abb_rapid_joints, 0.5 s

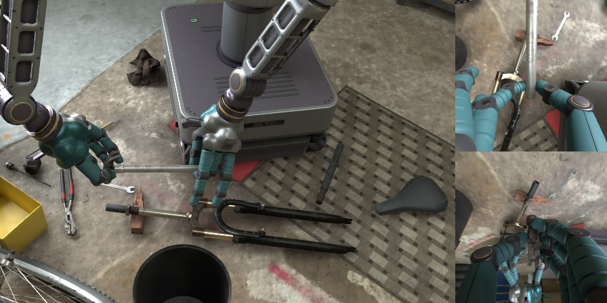R joints 50 93 -10 47 16 51 110, 467 -505 282, -8 49 -87, -99 -16 1, 20, tips 0 -21 231, 37 12 232, 0 27 236, -37 11 231. L joints -6 116 5 69 19 -7 -12, 448 -243 212, 3 -37 -93, -100 -6 0, 15, tips 0 23 231, 37 -128 231, 0 -20 234, -37 -125 232. Torso joints 21. Camera 1372 -420 1402, -62 18 -76, 20 98 7
T_ROB_R: MoveAbsJ [50.0,93.4,-10.2,46.6,16.1,51.3,110.2], vmax, fine, tool0;
T_ROB_R: g_MoveTo 19.6;
T_ROB_R: Set_thumb [0.0,-21.2,231.4];
T_ROB_R: Set_index [36.8,11.5,231.7];
T_ROB_R: Set_middle [0.0,26.7,235.7];
T_ROB_R: Set_ring [-36.8,10.5,231.3];
T_ROB_L: MoveAbsJ [-5.7,116.4,4.7,68.8,18.9,-7.4,-12.1], vmax, fine, tool0;
T_ROB_L: g_MoveTo 15.0;
T_ROB_L: Set_thumb [0.0,22.9,231.0];
T_ROB_L: Set_index [36.8,-127.7,230.7];
T_ROB_L: Set_middle [0.0,-20.4,234.0];
T_ROB_L: Set_ring [-36.8,-125.3,231.6];
Set_torso [20.6];

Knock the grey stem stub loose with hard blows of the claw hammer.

T_ROB_R: MoveAbsJ [52.1,101.4,-10.6,31.5,15.8,59.1,110.8], vmax, fine, tool0;
T_ROB_R: g_MoveTo 5.2;
T_ROB_R: Set_thumb [0.0,-6.4,225.4];
T_ROB_R: Set_index [36.9,10.3,231.4];
T_ROB_R: Set_middle [0.0,2.9,225.8];
T_ROB_R: Set_ring [-36.9,9.7,231.3];
T_ROB_L: MoveAbsJ [-5.4,116.4,4.8,69.0,19.0,-7.8,-11.9], vmax, fine, tool0;
T_ROB_L: g_MoveTo 0.3;
T_ROB_L: Set_thumb [0.0,5.4,224.3];
T_ROB_L: Set_index [36.9,-124.9,231.9];
T_ROB_L: Set_middle [0.0,7.6,222.0];
T_ROB_L: Set_ring [-36.9,-124.3,231.9];
